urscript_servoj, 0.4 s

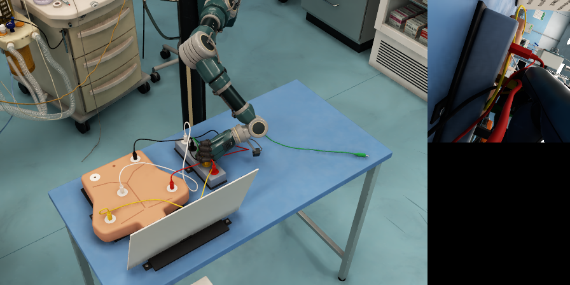R joints 31 100 -76 86 -121 106 -111, 67 -670 66, -92 17 -35, -18 -98 0, 0, tips 15 38 106, 18 59 109, 7 45 63, -10 43 56, -22 42 51. Torso joints 681. Base. Camera 369 -1924 1340, -14 71 -69, 98 18 -1
servoj([0.5364, 1.7432, -1.3331, 1.5017, -2.1172, 1.8533, -1.9349])
rq_move(255)
set_thumb([0.015, 0.038, 0.106])
set_index([0.018, 0.059, 0.109])
set_middle([0.007, 0.045, 0.063])
set_ring([-0.010, 0.043, 0.056])
set_little([-0.022, 0.042, 0.051])
set_torso([0.681])
set_base([0.000, 0.000, 0.0000])

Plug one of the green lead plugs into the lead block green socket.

servoj([0.5343, 1.7438, -1.3331, 1.5015, -2.1163, 1.8515, -1.9354])
set_thumb([0.021, 0.060, 0.090])
set_index([0.023, 0.036, 0.092])
set_middle([0.007, 0.046, 0.062])
set_ring([-0.010, 0.043, 0.055])
set_little([-0.022, 0.042, 0.050])
set_base([0.000, 0.000, -0.0001])
